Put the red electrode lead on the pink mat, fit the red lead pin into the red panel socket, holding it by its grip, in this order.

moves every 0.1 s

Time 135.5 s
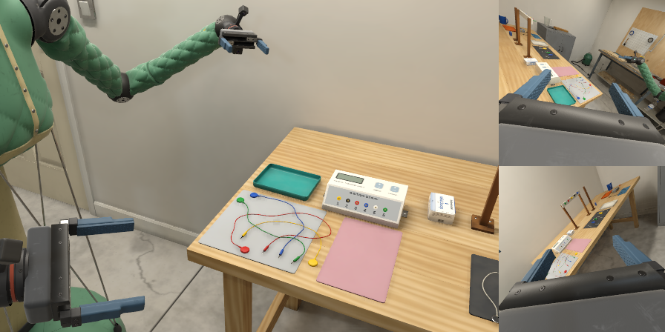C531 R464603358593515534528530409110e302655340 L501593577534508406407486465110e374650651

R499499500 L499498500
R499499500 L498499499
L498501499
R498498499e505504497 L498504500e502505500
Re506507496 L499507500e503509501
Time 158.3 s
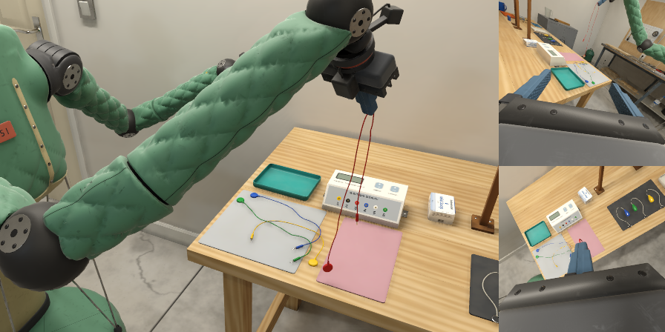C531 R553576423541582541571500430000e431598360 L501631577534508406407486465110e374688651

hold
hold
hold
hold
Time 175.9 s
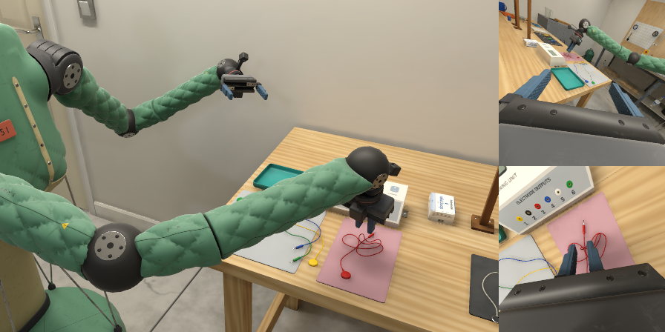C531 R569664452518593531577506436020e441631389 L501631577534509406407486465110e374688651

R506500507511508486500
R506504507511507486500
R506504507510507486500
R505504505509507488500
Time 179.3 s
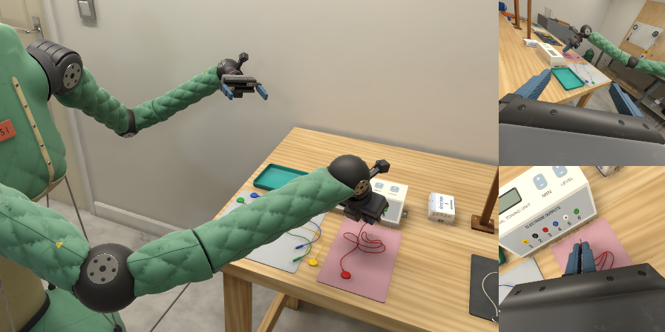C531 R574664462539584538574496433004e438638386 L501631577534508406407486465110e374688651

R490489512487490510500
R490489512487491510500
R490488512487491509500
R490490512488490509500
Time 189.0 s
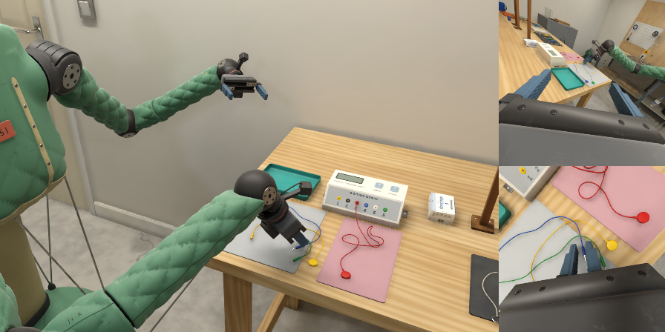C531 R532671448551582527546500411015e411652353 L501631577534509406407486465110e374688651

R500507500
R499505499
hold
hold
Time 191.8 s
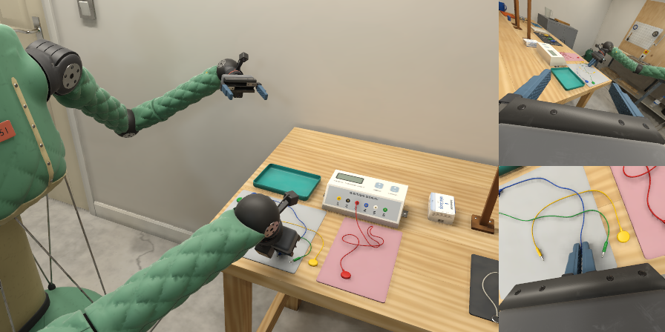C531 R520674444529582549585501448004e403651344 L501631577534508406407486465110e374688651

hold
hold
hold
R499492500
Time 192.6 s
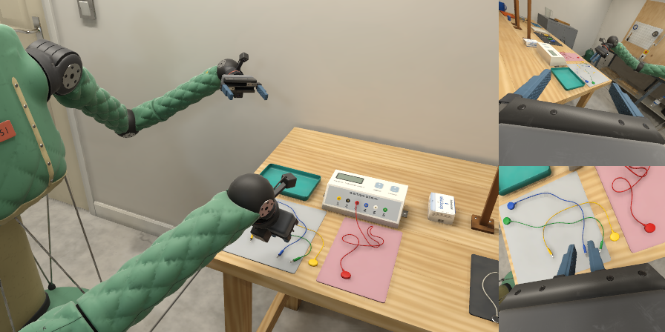C531 R519659441534582547582499442022e403646342 L501631577534508406407486465110e374688651

R490458489500511500500
R491466491500510500500
R493475493500507500500
R495484496500504500500
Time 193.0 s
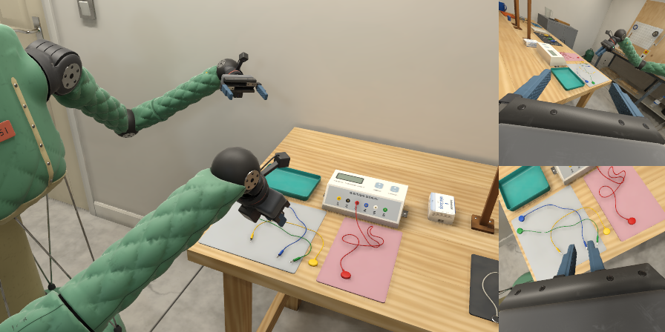C531 R516647438539582542574499432022e402639338 L501631577534508406407486465110e374688651

R498492498500502500500
hold
hold
hold
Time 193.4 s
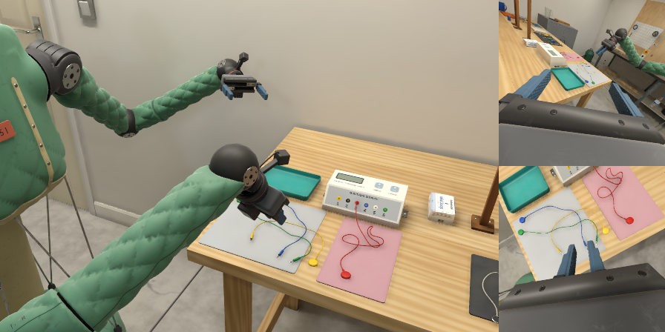C531 R516646438540582541573499432022e402639338 L501631577534508406407486465110e374688651

hold
hold
hold
hold
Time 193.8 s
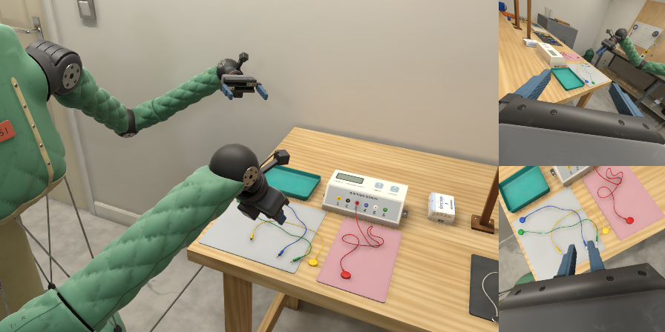C531 R516646438540582541573499432022e402639338 L501631577534508406407486465110e374688651

hold
hold
hold
hold
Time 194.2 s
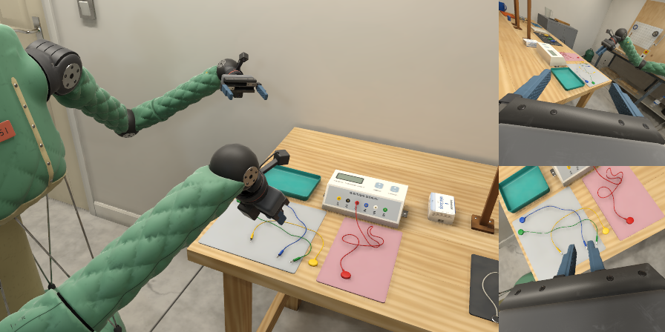C531 R516646438539582541573499432022e402639338 L501631577534508406407486465110e374688651

done
